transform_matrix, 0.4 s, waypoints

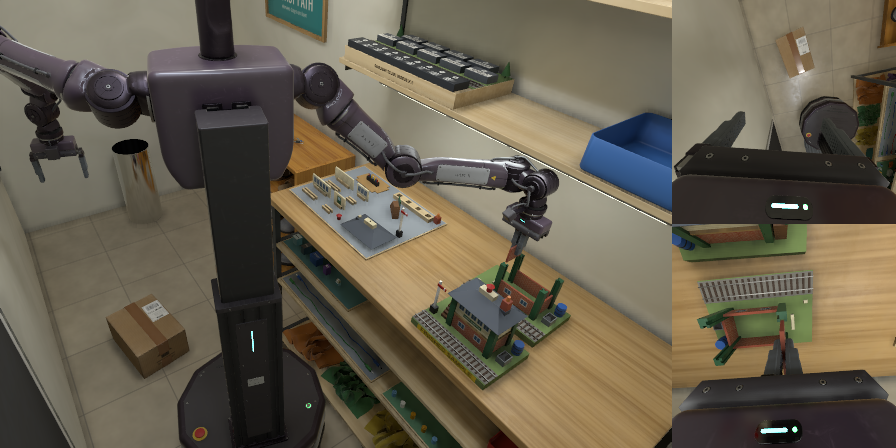R -214 -725 158, 0 0 -100, 95 32 1, 4. L 436 461 174, 0 0 -100, 0 -100 0, 110. Base. Camera -986 87 941, 76 -28 -59, -31 -95 5
right matrix: -0.316 0.949 0.005 -0.214 0.949 0.316 0.003 -0.725 0.002 0.006 -1.000 0.158; gripper: 0.004
left matrix: 1.000 -0.001 -0.002 0.436 -0.001 -1.000 0.000 0.461 -0.002 0.000 -1.000 0.174; gripper: 0.110
base: 0.000 0.000 0.000

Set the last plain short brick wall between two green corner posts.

right matrix: -0.316 0.949 0.005 -0.215 0.949 0.316 0.003 -0.725 0.002 0.006 -1.000 0.153; gripper: 0.000
left matrix: 1.000 -0.001 -0.002 0.436 -0.001 -1.000 -0.002 0.461 -0.002 0.002 -1.000 0.174
